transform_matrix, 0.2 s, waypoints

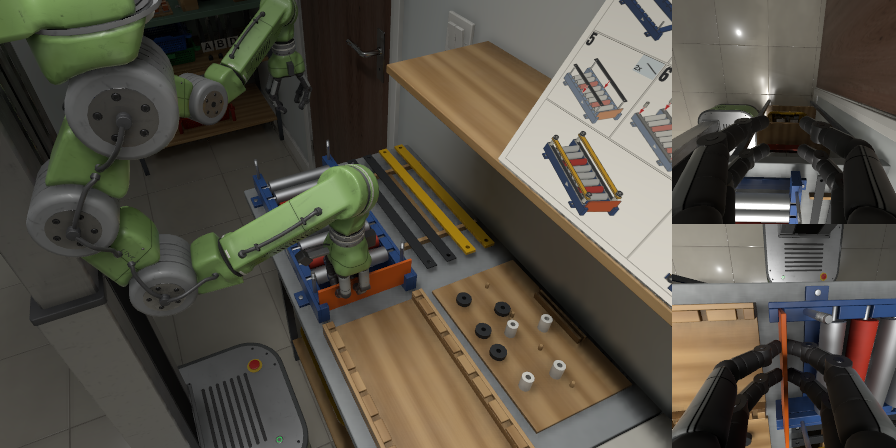R 339 -196 77, 0 10 -99, 1 99 10, 0, tips 18 -8 146, 18 8 146, -18 8 146, -18 -8 146. L 443 420 128, 0 0 -100, 100 0 0, 33, tips 18 25 147, 18 -25 147, -18 -25 147, -18 25 147. Base. Camera 118 -758 799, 25 69 -68, 92 -39 -5
right matrix: -1.000 0.006 0.002 0.339 0.006 0.994 0.105 -0.196 -0.001 0.105 -0.994 0.077; gripper: 0.000; thumb: 0.018 -0.008 0.146; index: 0.018 0.008 0.146; middle: -0.018 0.008 0.146; ring: -0.018 -0.008 0.146
left matrix: 0.000 1.000 0.000 0.443 1.000 0.000 0.001 0.420 0.001 0.000 -1.000 0.128; gripper: 0.033; thumb: 0.018 0.025 0.147; index: 0.018 -0.025 0.147; middle: -0.018 -0.025 0.147; ring: -0.018 0.025 0.147
base: 0.000 0.000 0.000

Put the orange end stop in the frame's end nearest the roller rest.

right matrix: -1.000 0.004 0.015 0.338 0.006 0.995 0.100 -0.196 -0.015 0.100 -0.995 0.076; thumb: 0.018 -0.007 0.146; index: 0.018 0.007 0.146; middle: -0.018 0.007 0.146; ring: -0.018 -0.007 0.146
left matrix: -0.001 1.000 -0.006 0.442 1.000 0.001 0.003 0.420 0.003 -0.006 -1.000 0.128; gripper: 0.031; index: 0.018 -0.024 0.147; middle: -0.018 -0.024 0.147; ring: -0.018 0.024 0.147
base: 0.000 0.000 -0.001
